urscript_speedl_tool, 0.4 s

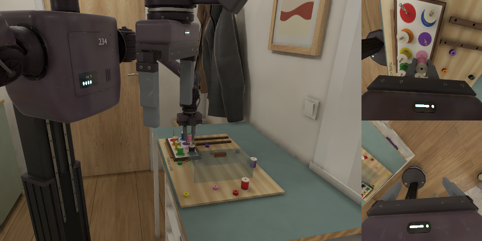R -14 108 368, 0 100 0, -40 0 -92, 110. L 44 477 1096, 0 100 0, 96 0 29, 26. Base. Camera 559, 0 34 94, 100 -1 0

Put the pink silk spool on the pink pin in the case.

speedl(in_tool([0.001, -0.001, 0.000, 0.00, 0.00, 0.00]), a=5) # right
rq_move(0) # right
speedl(in_tool([-0.001, 0.001, 0.082, 0.01, 0.01, 0.00]), a=5) # left
rq_move(161) # left
set_base([0.000, 0.000, 0.000])
